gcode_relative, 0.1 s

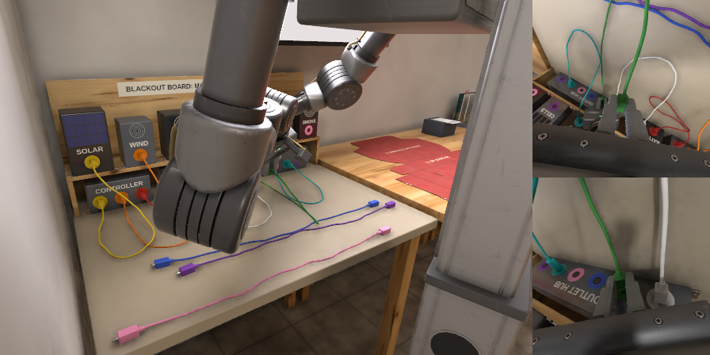R 554 -233 39, 22 -57 -79, 29 81 -50, 14. L 346 -61 154, 39 -45 -80, 32 88 -34, 14. Base. Camera -108 540 437, 56 -73 -38, -79 -61 2

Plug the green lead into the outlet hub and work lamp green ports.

T1 G91 G1 X4.1 Y-1.3 Z0.2 A0.0 B0.0 C0.0 S0.0
T2 G91 G1 X0.0 Y0.0 Z0.0 A0.0 B0.0 C0.0 S0.0
